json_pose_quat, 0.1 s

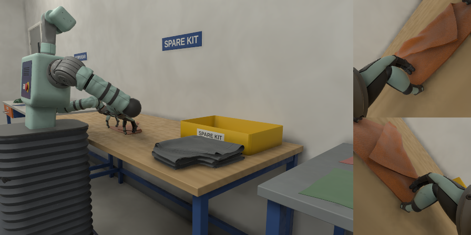R 459 -9 15, 3 0 -100, 99 10 3, 41, tips 13 12 104, 18 66 105, 4 66 105. L 464 233 14, 4 -1 -100, -99 15 -4, 41, tips 13 -13 104, 18 -66 105, 4 -66 105. Base. Camera -288 -1369 349, 63 76 -16, 77 -63 0
{"right": {"position": [0.459, -0.009, 0.015], "rotation": [0.012, 0.669, 0.743, 0.012], "gripper": 0.041, "thumb": [0.013, 0.012, 0.104], "index": [0.018, 0.066, 0.105], "middle": [0.004, 0.066, 0.105]}, "left": {"position": [0.464, 0.233, 0.014], "rotation": [0.010, -0.654, 0.757, -0.016], "gripper": 0.041, "thumb": [0.013, -0.013, 0.104], "index": [0.018, -0.066, 0.105], "middle": [0.004, -0.066, 0.105]}, "base": [0.000, 0.000, 0.000]}

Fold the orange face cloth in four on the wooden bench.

{"right": {"position": [0.457, -0.008, 0.015], "gripper": 0.034, "thumb": [0.013, 0.016, 0.105], "index": [0.018, 0.062, 0.105], "middle": [0.004, 0.061, 0.105]}, "left": {"position": [0.462, 0.233, 0.013], "rotation": [0.009, -0.654, 0.757, -0.015], "gripper": 0.034, "thumb": [0.013, -0.017, 0.104], "index": [0.018, -0.061, 0.105], "middle": [0.004, -0.061, 0.105]}}
